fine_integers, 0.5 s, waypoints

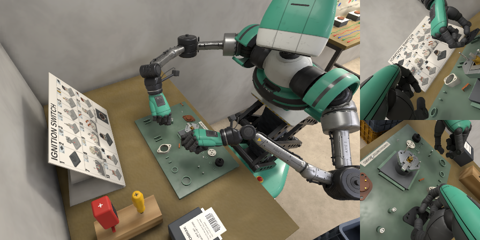R 608 -128 64, 4 -16 -99, 4 99 -16, 5, tips 18 32 107, 18 60 108, 7 45 62, -10 42 56, -22 41 51. L 605 67 88, 60 -14 -79, -63 53 -57, 2, tips 18 -34 106, 18 -60 108, 6 -44 75, -10 -40 66, -22 -39 59. Base. Camera 851 440 745, -34 -58 -74, -87 50 0
60782,-12791,6413,539,30860,-2488,509,1775,3221,10669,1816,5987,10798,669,4473,6234,-1041,4195,5630,-2174,4141,5132,60530,6696,8831,-11914,22881,-5763,231,1773,-3443,10625,1826,-5996,10774,633,-4353,7455,-1005,-3997,6596,-2152,-3863,5934,0,0,0

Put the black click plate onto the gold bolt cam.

55659,-6190,9982,6155,30716,-1109,0,1818,3688,10386,1927,5355,10504,667,4475,6225,-1062,4221,5594,-2119,4095,5169,60510,6706,8849,-11915,22875,-5760,240,1775,-3437,10626,1822,-5998,10772,630,-4357,7469,-1010,-3992,6586,-2120,-3850,5927,-1,2,-1
